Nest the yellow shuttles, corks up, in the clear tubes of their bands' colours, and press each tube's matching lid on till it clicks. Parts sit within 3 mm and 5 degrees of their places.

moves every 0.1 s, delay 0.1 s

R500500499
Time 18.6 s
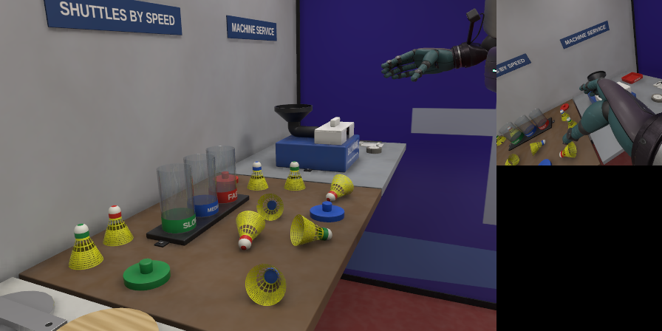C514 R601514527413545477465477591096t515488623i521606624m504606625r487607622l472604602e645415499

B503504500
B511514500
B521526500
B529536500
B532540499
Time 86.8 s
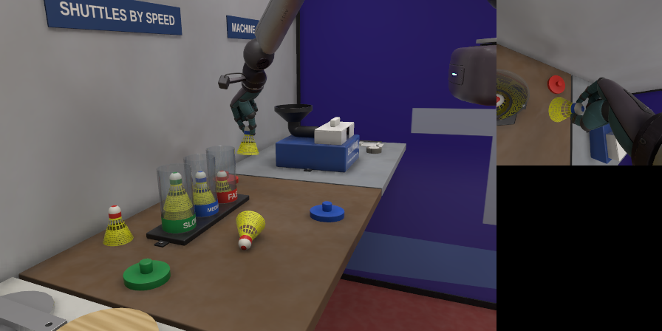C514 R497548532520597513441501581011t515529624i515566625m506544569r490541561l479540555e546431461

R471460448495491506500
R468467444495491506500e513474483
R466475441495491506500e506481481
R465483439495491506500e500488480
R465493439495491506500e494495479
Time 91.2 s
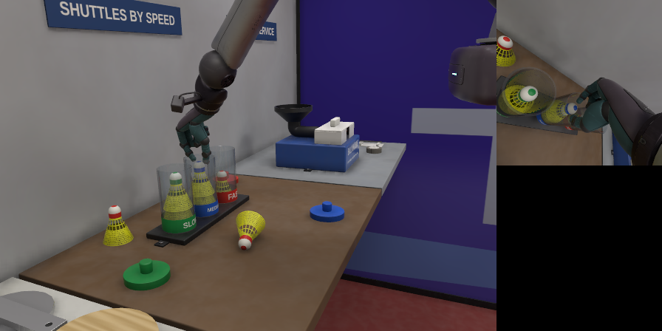C514 R469557483515597519423500564016t515525624i515569625m506544571r490540564l478539558e531438427

R506479489502498499500m500500502
R514482470505494498500m500500502
R521492452509489496500t500496500i500504500
R526504440511486494500
R529513437513484494500
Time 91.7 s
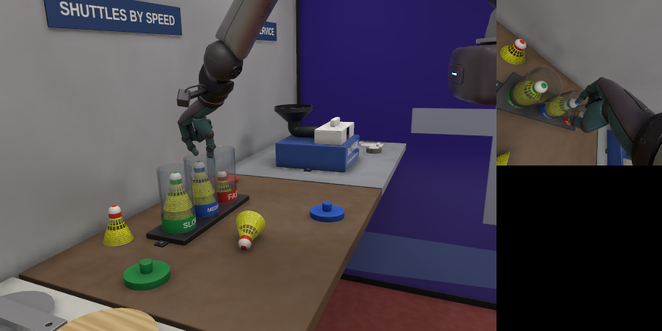C514 R473552474516595525419498558019t515523624i515571625m506544574r490540566l479539559e534433418

R530520438513484493500
R531526439513483494500t500499500
R531531442513483494500
R531536445514483494500
R529540449514484494500
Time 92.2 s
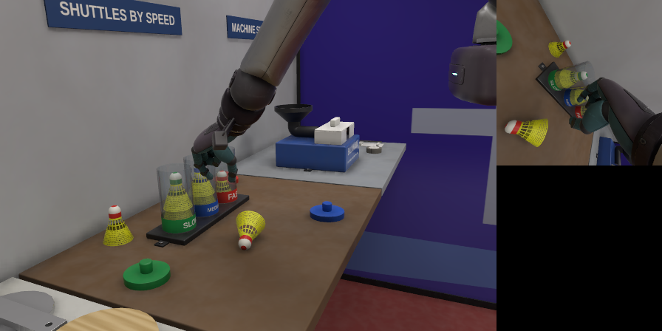C514 R484562451516588545408497538023t515521624i515572625m506544574r490540566l479539559e540449376

R527541455512485494500
R523538466510488495500
R518531476507491497500
R512520487504495498500
hold
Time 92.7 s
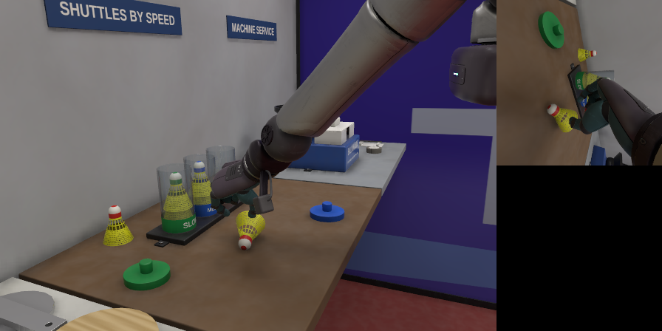C514 R493576436513579560402499522023t515521624i515572625m506544574r490540566l479539559e556473353

hold
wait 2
R501499500
R501504501
R501516503
R502528506499499500500
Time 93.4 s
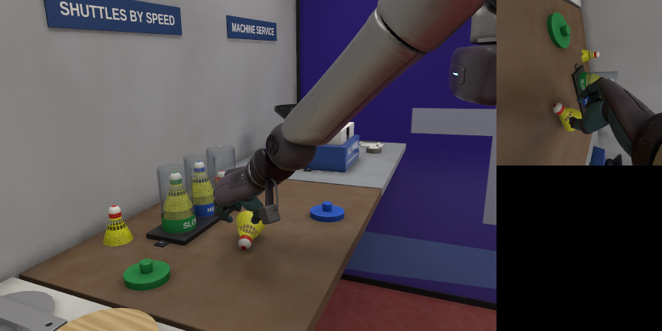C514 R494578435513579561402500520023t515521624i515572625m506544574r490540566l479539559e558476351

R503535507
R503533508t500506500i499496500
R503525505
R502514504t500505500i500496500
Rt500505500i500495500
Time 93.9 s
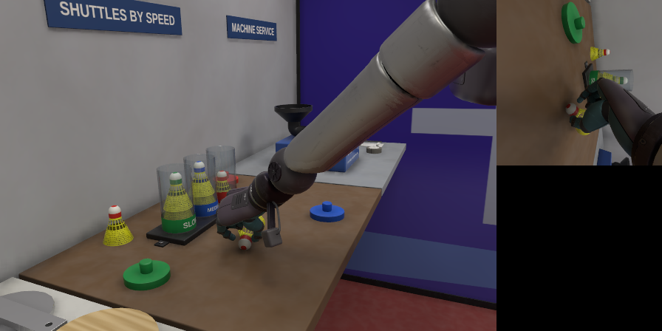C514 R494589437512579560402500520017t515525625i515570625m506544574r490540566l479539559e560490352

R501502501t500504500i500495500
Rt500505500i500495500
Rt501503499i501497499
Rt501504499i501496499m500500498r500501498l500500498
Rm500500497r500500497
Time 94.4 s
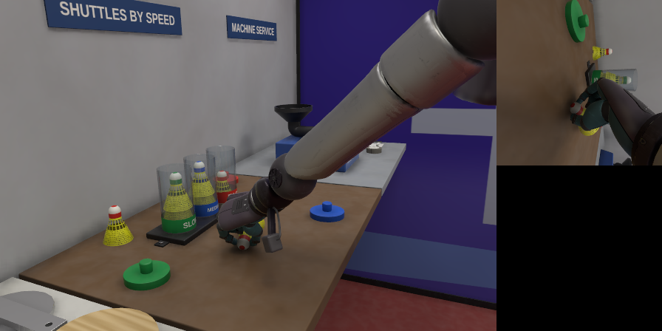C514 R494591438512579560402500520012t515528625i515566625m506544574r490540566l479539559e560492352

R501495502499500501500m500500497r500500497l500500498
R501484503496501502500m500500497r500500497l500501498
R501471507492502504500e519511490
R501459511485503506500
R499452516480504508500e510512497
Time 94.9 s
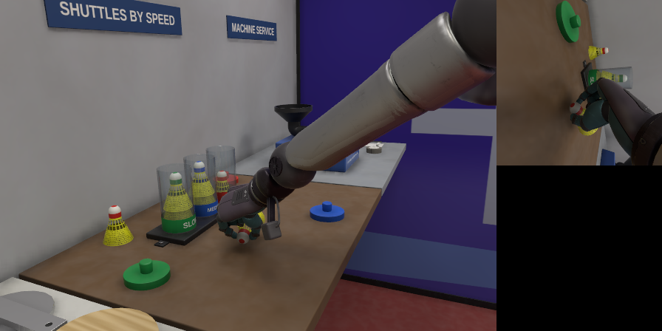C514 R494586439511582556402499521012t515528625i515566625m507544569r490540562l479540556e563494351

R497449521477504510500e493502505
R494448525476504511500e477492513
R494450530476504511500e464484522
R494452533476504511500e453472531
R494455536475505510500
